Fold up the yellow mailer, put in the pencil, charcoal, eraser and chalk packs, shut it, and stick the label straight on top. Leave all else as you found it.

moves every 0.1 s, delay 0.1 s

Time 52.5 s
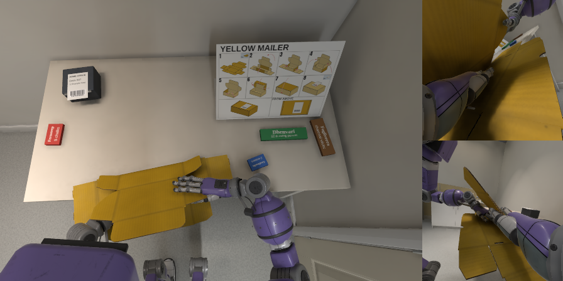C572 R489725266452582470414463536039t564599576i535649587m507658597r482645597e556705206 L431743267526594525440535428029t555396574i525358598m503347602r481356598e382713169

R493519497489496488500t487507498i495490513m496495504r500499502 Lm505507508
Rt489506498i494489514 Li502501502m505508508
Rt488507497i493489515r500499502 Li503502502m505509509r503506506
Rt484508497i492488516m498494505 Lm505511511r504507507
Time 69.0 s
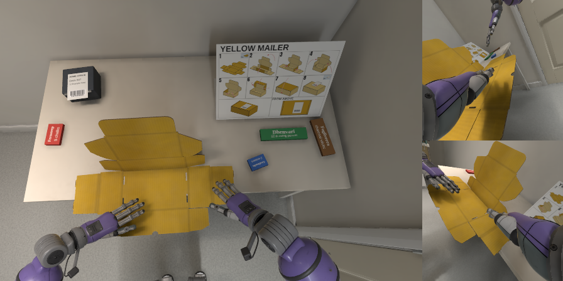C572 R515704254490598485448508585041t575580590i525630610m504642612r483640602e578674186 L422730247526596511421528445030t555396574i527356596m504347602r482355598e365707163

Rt445410534i497481512m499471513r504470519
Rt442435516m500482506
Rt465468502i499492504m500487503r501486505
Rt491487497r501494502
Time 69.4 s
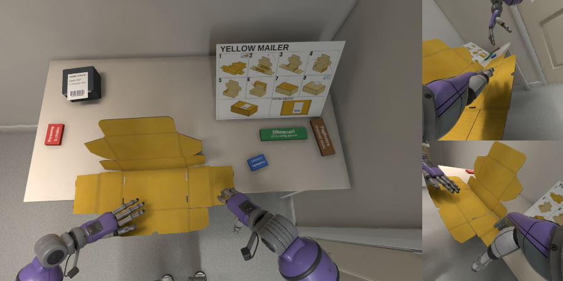C572 R515704254490598485448508585096t521493625i521610623m504611625r487610621e578674186 L422730247526596511421528445030t555396574i527356596m504347602r482355598e365707163

Rt494500500i500494502m500494500r501495501 L500500499
R497499506502494500500t494508500i500492502m500491500r500492501 L501505485502501498500
R493498513503487499500t495514500i500488501m500488500r500488500 L503512468505501495500
R491497516504484499500i500486501m500488500r500489500 L504516459507501493500
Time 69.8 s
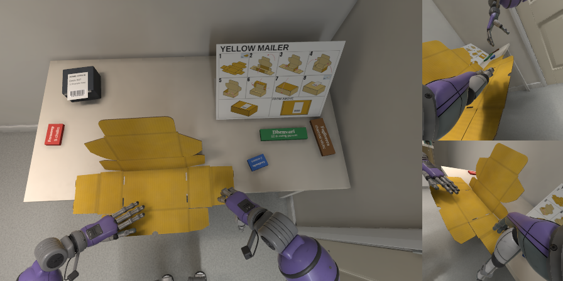C572 R514703257492599486440507580085t515499625i521598625m504599625r487600622e578673189 L423733241529595514422532447030t555396574i527356596m504347602r482355598e365706155

R491498517505483499500t500510500i500488500m500488500r500489500 L504516457507501493500e510488443
R491499516505483499500t500512500i500488500m500488500r500488500 L505516458507502493500e513486448
R491498517504483499500t500514500i500489500m500488500r500489500 L505518459507502493500e515485453
R491498517504483499500t500512500i500489500m500488500r500488500 L504523468507501492500e518491465
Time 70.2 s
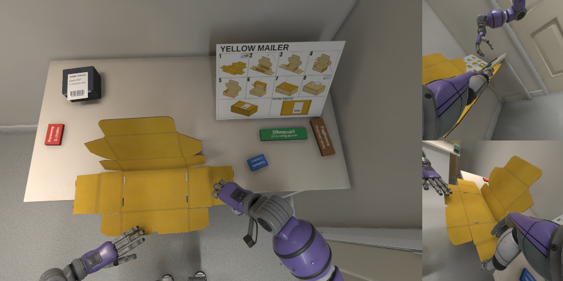C572 R510702264497600491422503563055t515513624i521582626m504584625r488585622e574677199 L425739223540589524425546453030t555396574i527356596m504347602r482355598e370700132

R491498517505483499500t500510500i500488500m500488500r500488500 L505531478507501491500e525502478
R491498516505483500500t500509500i500488500m500488500r500488500 L506538491507501490500
R491498517505483499500t500509500i500494500m500489500r500488500 L507543499507501489500
R490498517504483499500t500502500i500494500m500495500r500494500 L505530503505500492500
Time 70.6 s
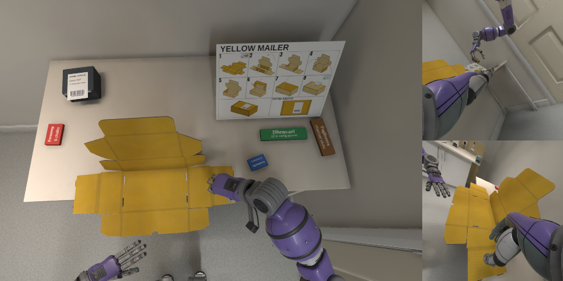C572 R506702272499600498409500541029t515525624i521569626m504569625r488570622e568680209 L428754218553578532433562459030t555396574i527356596m504347602r482355598e381704128

R489498516504483499500t500503500m500496500r500496500 L503512502
R487498515505483499500t500505499i500495499m500498499r500498500
R484499514505483499500t500501500i500499500m500499500
R475500511503488499500t500501500
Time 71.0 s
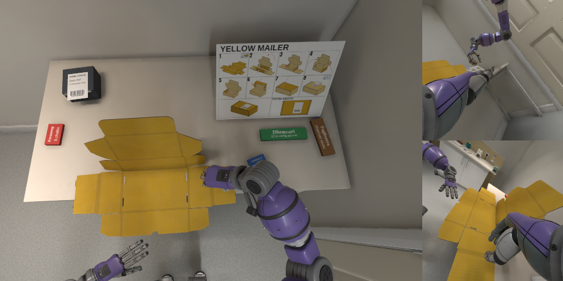C572 R501701279501600504401500516021t515529624i521564625m504565625r488566622e560681219 L429757218555576534435565460030t555396574i527356596m504347602r482355598e384706129

R466502507
R456503504501499500500
R451504502
R448505501
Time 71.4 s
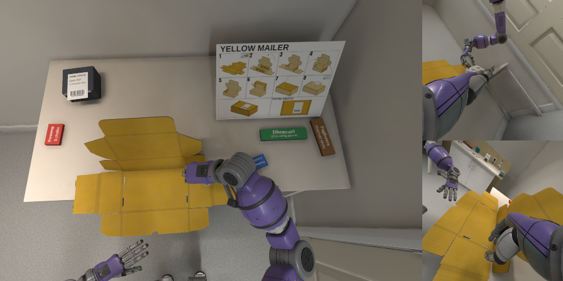C572 R484702281501600505401500511022t515528624i521566626m504566625r488566622e549684227 L429757218555577534435564460030t555396574i527356596m504347602r482355598e384706129

R447506501
R453513502
R462522504
R469534506
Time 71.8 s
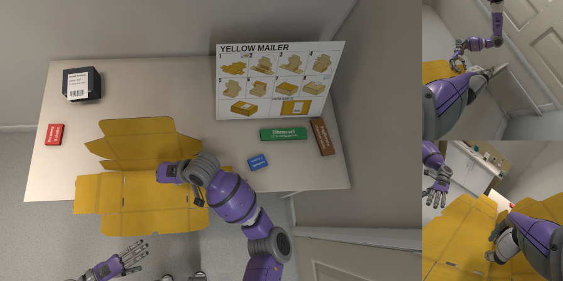C572 R464708282501600505401501512022t515528624i521566626m504566625r488566622e536688233 L429757218555577533435564460030t555396574i527356596m504347602r482355598e384706129

R476543507
R486544505
R496538503
R500523501
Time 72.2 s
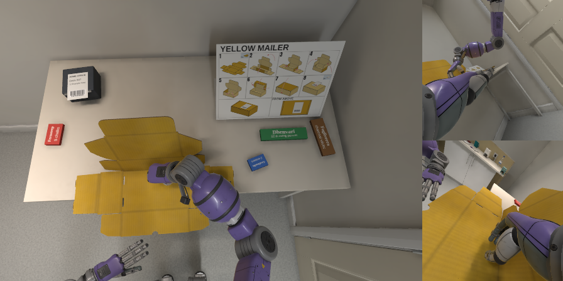C572 R457725285501600505401500511022t515528624i521566626m504566625r488566622e530694231 L429757218555577533435564460030t555396574i527356596m504347602r482355598e384706129

R501509500
hold
hold
R501509500
R501514500 L499500503
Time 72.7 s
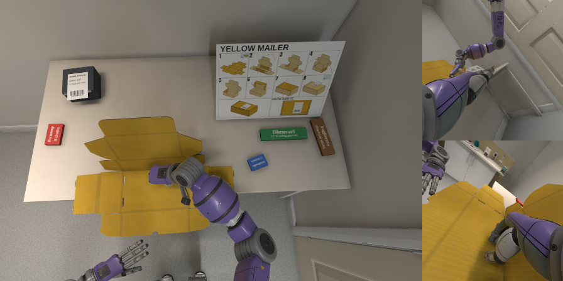C572 R457727285500600506401500512022t515528624i521564625m504566625r488566622e530695230 L429757218555577533435564460030t555396574i527356596m504347602r482355598e384706129

R502516500i500502500 L498500516
L498499530
Ri500503501 L498498537
Ri500502501 L498495534
